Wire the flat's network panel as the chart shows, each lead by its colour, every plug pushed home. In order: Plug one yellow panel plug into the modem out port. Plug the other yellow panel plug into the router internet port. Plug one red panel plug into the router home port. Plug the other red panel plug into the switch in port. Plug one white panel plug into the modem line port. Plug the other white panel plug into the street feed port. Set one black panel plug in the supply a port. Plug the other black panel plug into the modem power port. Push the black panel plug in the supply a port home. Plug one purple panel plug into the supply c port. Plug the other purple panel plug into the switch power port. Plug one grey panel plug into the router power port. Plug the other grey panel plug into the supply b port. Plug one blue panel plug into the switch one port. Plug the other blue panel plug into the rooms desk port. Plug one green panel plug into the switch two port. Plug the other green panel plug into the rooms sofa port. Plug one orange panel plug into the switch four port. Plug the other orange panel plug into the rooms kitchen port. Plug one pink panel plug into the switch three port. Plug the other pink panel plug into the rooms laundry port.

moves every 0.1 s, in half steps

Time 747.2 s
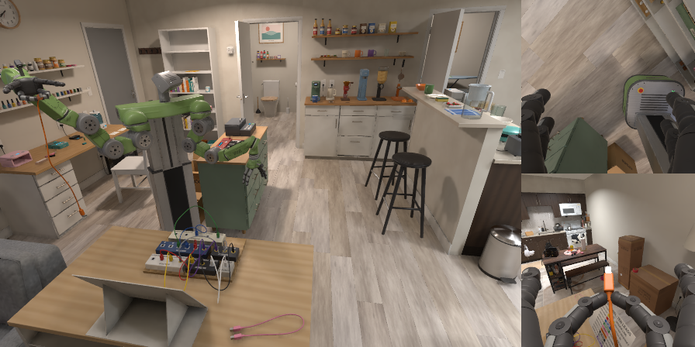C525 R295536512575514435435500424126t518416643i518582643m482510646r482492646e280585593 L477707671500600500420500441126t518574647i518426647m482426647r482574647e410672696

B480471500
B483476500
B485481500
B489485500
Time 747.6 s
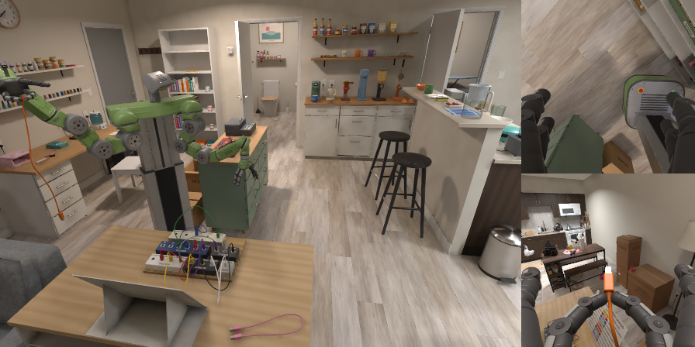C525 R283536512575514435435500424126t518416643i518582643m482510646r482492646e267585592 L464707671500600500420500441126t518574647i518426647m482426647r482574647e397672696

B492490500
B496494500
hold
hold
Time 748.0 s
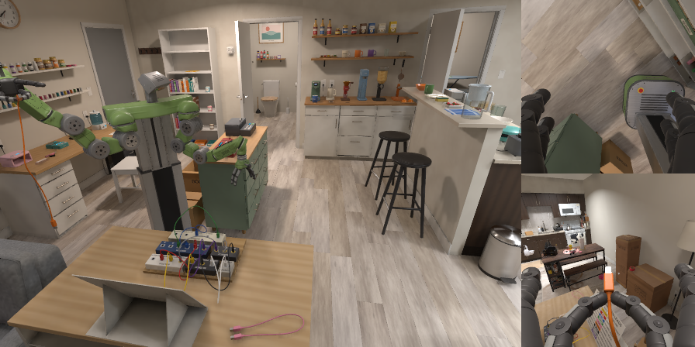C525 R279536512575514435435500424126t518416643i518582643m482510646r482492646e263585592 L460707671500600500420500441126t518574647i518426647m482426647r482574647e393672696

R504498502
hold
hold
hold
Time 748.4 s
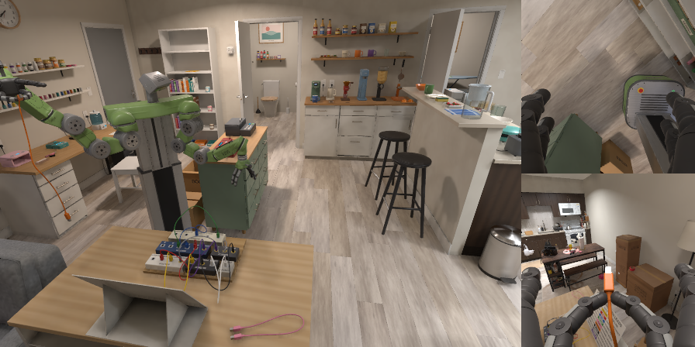C525 R280536512575514435435500424126t518416643i518582643m482510646r482492646e263585592 L461707671500600500420500440126t518574647i518426647m482426647r482574647e393672696

hold
hold
hold
hold
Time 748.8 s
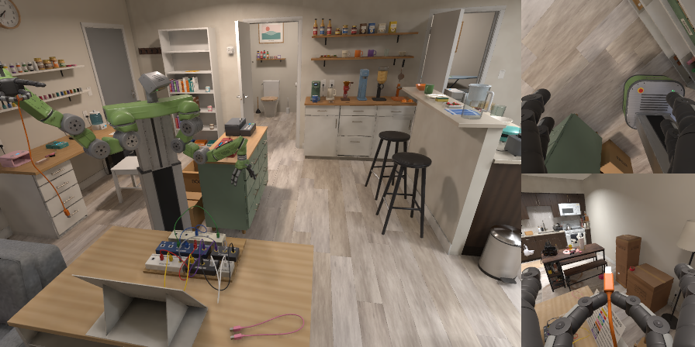C525 R279536512575514435435500424126t518416643i518582643m482510646r482492646e263585592 L461707671500600500420500441126t518574647i518426647m482426647r482574647e393672696

hold
hold
hold
hold
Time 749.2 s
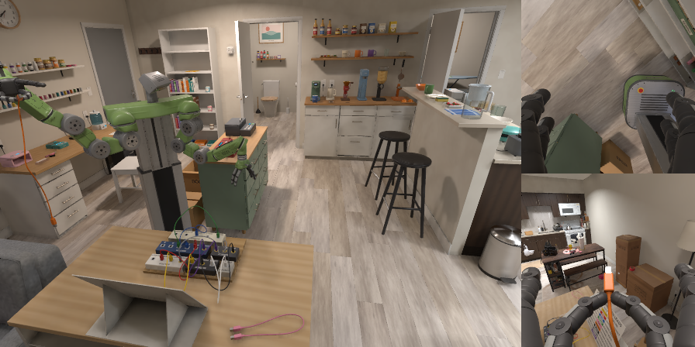C525 R279536512575514435435500424126t518416643i518582643m482510646r482492646e263585592 L461707671500600500420500441126t518574647i518426647m482426647r482574647e393672696

R501504504
R501512504e493522490
R500520503e487536485
R498528501497502500500
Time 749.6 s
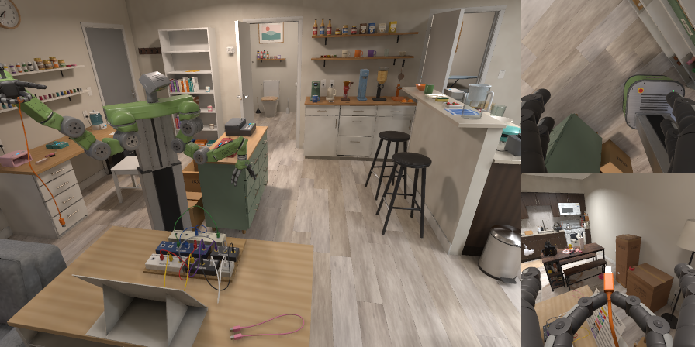C525 R279539512575514435435500424126t518416643i518582643m482510646r482492646e262589591 L461707671500600500420500440126t518574647i518426647m482426647r482574647e393672696

R497536502492506499500
R498542504486510498500
R498552504483512497500
R497560502480512497500
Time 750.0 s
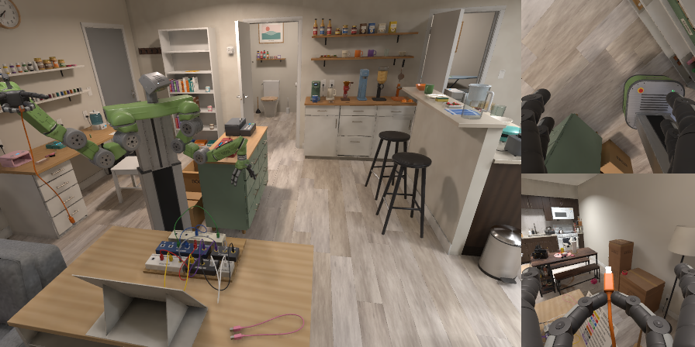C525 R279547511570508429430495429126t518416643i518582643m482510646r482492646e262606590 L461707671500600500420500441126t518574647i518426647m482426647r482574647e393672696

R496568498478512496500
R495576493477512499500
R498584487480508500500
R499590481484500502500
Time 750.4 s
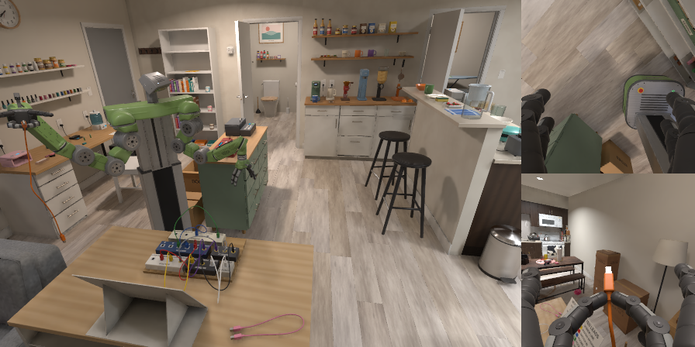C525 R278562509564495423424486437126t518416643i518582643m482510646r482492646e264628592 L461707671500600500420500441126t518574647i518426647m482426647r482574647e393672696

R500596473493484505500
R504596468501468509500
R507582465511456509500e476488453
R507564468519450509500e473456441
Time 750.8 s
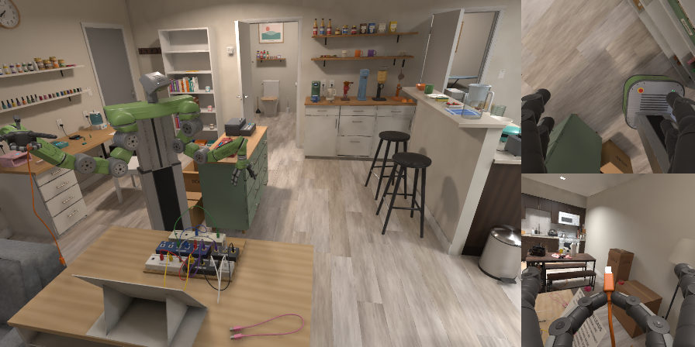C525 R279582503577498437437483424126t518416643i518582643m482510646r482492646e263636588 L461707671500600500420500441126t518574647i518426647m482426647r482574647e393672696

R508546477523450508500
R508538484523454508500
R509532489520460508500
R509528491516466506500
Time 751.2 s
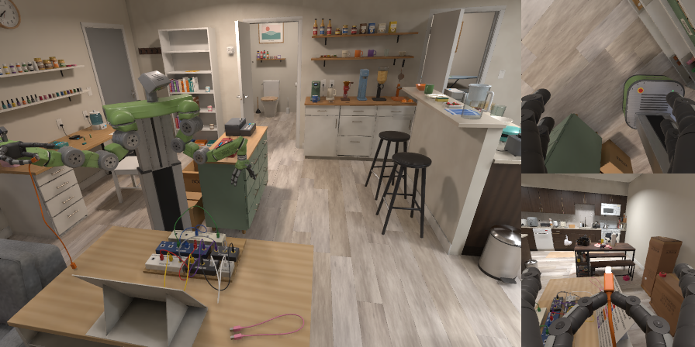C525 R281591498594510466467493406126t518416643i518582643m482510646r482492646e260620577 L461707671500600500420500441126t518574647i518426647m482426647r482574647e393672696

R507530495513474505500
R505532497511482505500
R503532498505490504500e497512482
R503530500
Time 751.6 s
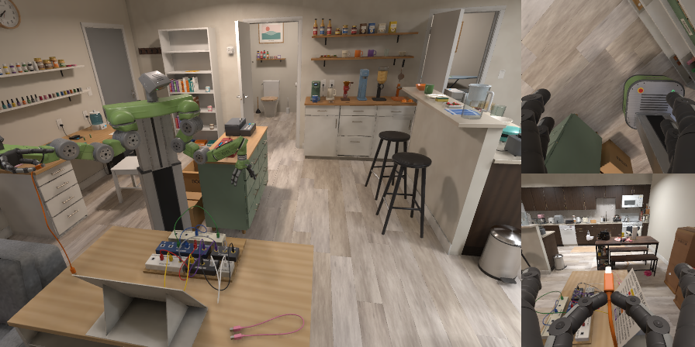C525 R282598497597514481481500402126t518416643i518582643m482510646r482492646e259612572 L461707671500600500420500441126t518574647i518426647m482426647r482574647e393672696

R501524504
R501514504
hold
hold
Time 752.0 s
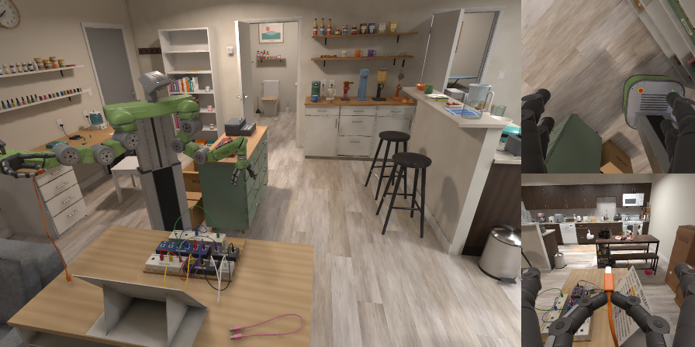C525 R282602497597514481481500402126t518416643i518582643m482510646r482492646e259617572 L461707671500600500420500441126t518574647i518426647m482426647r482574647e393672696

hold
R501498504
hold
hold
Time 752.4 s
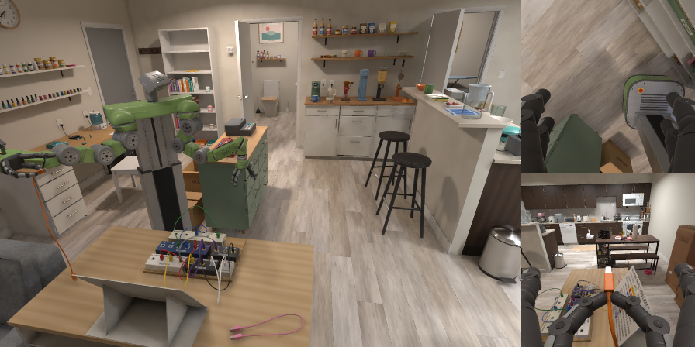C525 R282602497597514481481500402126t518416643i518582643m482510646r482492646e259617572 L461707671500600500420500441126t518574647i518426647m482426647r482574647e393672696

R501498504
hold
R502512506
R503532505
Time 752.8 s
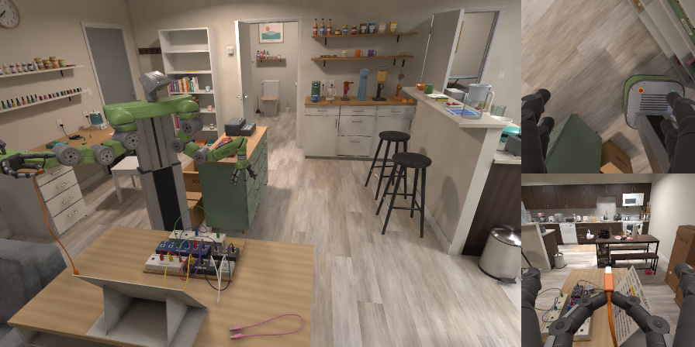C525 R282603497597514481481500402126t518416643i518582643m482510646r482492646e259618572 L461707671500600500420500441126t518574647i518426647m482426647r482574647e393672696

R509556506
R517574510
R531582519485496506500
R544578527463494514500
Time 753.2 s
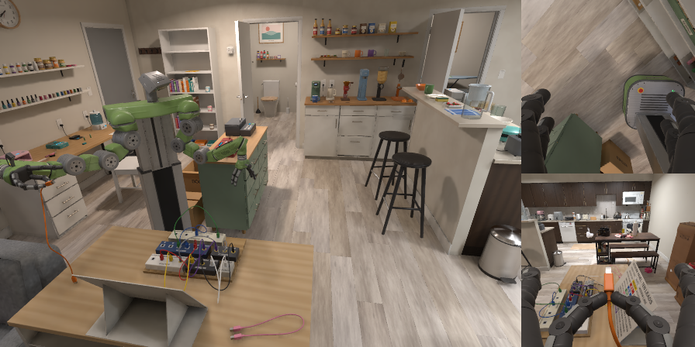C525 R285618499597515481481496402126t518416643i518582643m482510646r482492646e262633574 L461707671500600500420500441126t518574647i518426647m482426647r482574647e393672696

R556570536449492522500
R565566542441492527500
R573562546440494533500
R579562549441496535500
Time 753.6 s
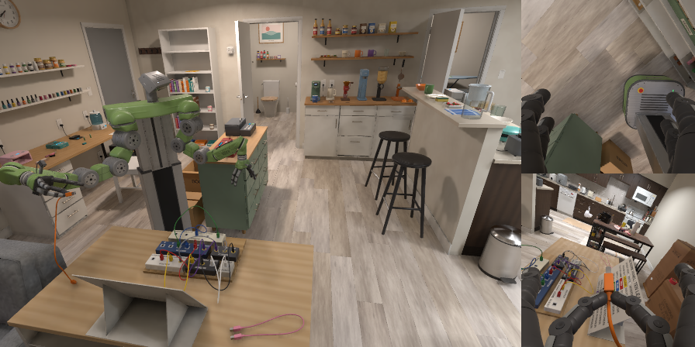C525 R298632506594525477490456411126t518416643i518582643m482510646r482492646e270654580 L461707671500600500420500441126t518574647i518426647m482426647r482574647e393672696

R586564554444498538500
R592568557449500542500e564600555 Le500498500
R595570560455502544500
R596570562461504545500
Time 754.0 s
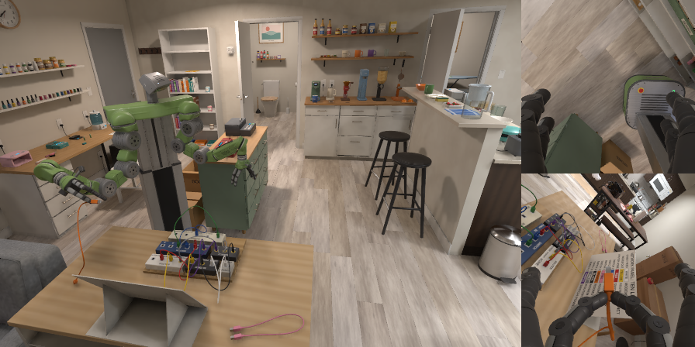C525 R316647517585540464506426433126t518416643i518582643m482510646r482492646e283674592 L461707671500600500420500441126t518574647i518426647m482426647r482574647e393672696

R595570560467502546500
R592574560471502548500
R589576559477502551500
R586578559483500552500
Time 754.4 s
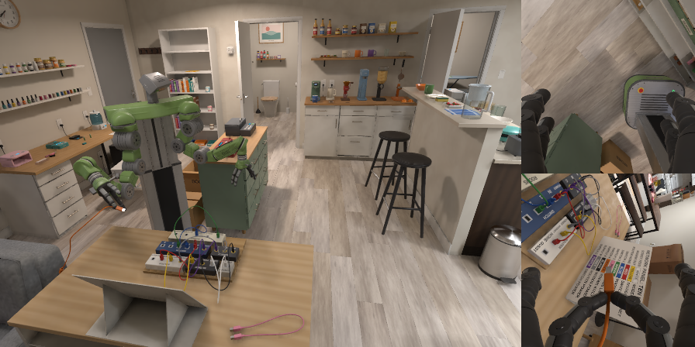C525 R334663528567556452531420449126t518416643i518582643m482510646r482492646e298688606 L461707671500600500420500441126t518574647i518426647m482426647r482574647e393672696

R584582558487498554500
R580586556490496559500
R574588555493492562500
R570592553497490564500
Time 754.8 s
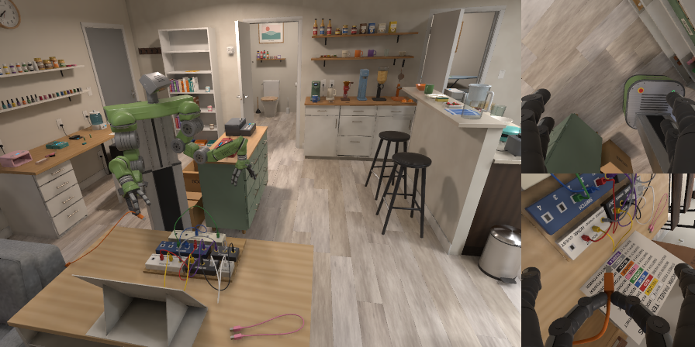C525 R350681540541574448563435457126t518416643i518582643m482510646r482492646e309695618 L461707671500600500420500441126t518574647i518426647m482426647r482574647e393672696

R559590549501486566500
R553586543503482566500
R541578537505478565500
R531574529507476561500
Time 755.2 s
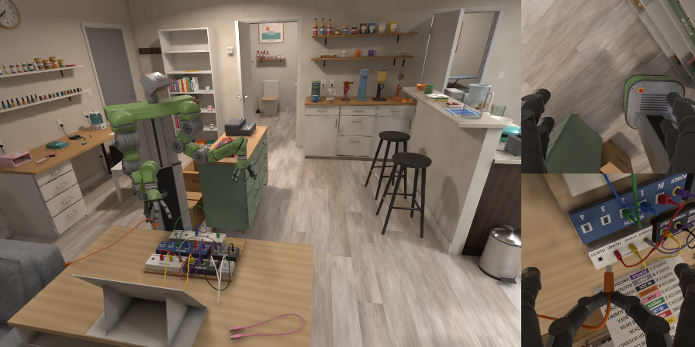C525 R360699549509587451590472466126t518416643i518582643m482510646r482492646e318697623 L461707671500600500420500441126t518574647i518426647m482426647r482574647e393672696

R520572520506478550500
R512574513504482534500
R503572508503490518500
R498568504
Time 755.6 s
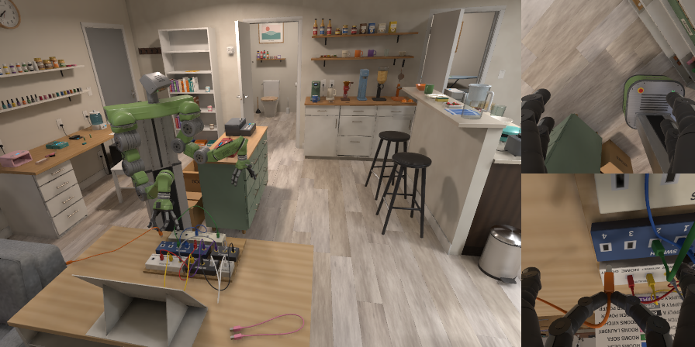C525 R363715552491588454597499477126t518416643i518582643m482510646r482492646e320699625 L461707671500600500420500441126t518574647i518426647m482426647r482574647e393672696

R498554501500498500500
R498540501
R498522501
hold
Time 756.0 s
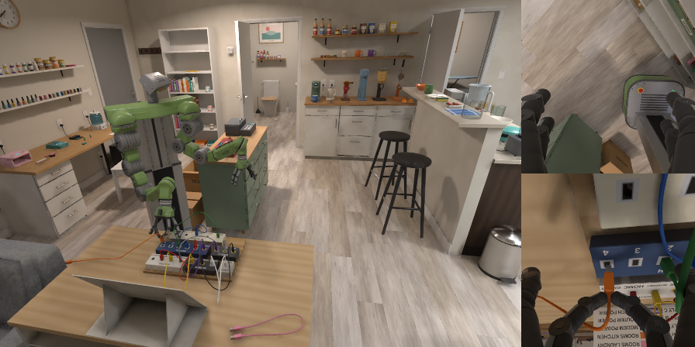C525 R363724552491588454598499478126t518416643i518582643m482510646r482492646e317701627 L461707671500600500420500441126t518574647i518426647m482426647r482574647e393672696

hold
hold
hold
hold
